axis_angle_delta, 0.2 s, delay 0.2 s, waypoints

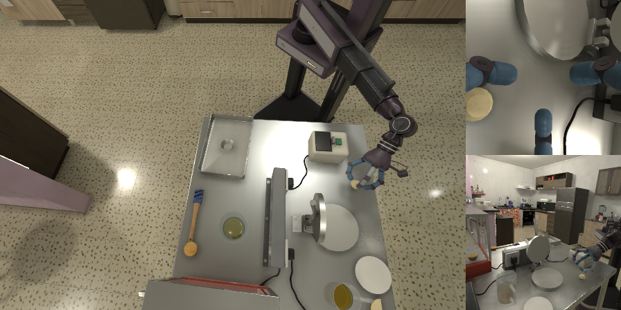R 483 657 89, 76 17 -63, 49 -78 38, 51, tips 0 -34 135, 29 17 135, -29 17 134. Camera 969 620 922, -23 -39 -89, -78 63 -7

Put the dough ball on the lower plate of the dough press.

position: -5.8 -0.2 -3.2; rotation: -0.17 0.87 -0.47 12.2; gripper: 5.1; thumb: 0.0 0.0 0.0; index: 0.0 0.0 0.0; middle: 0.0 0.0 0.0
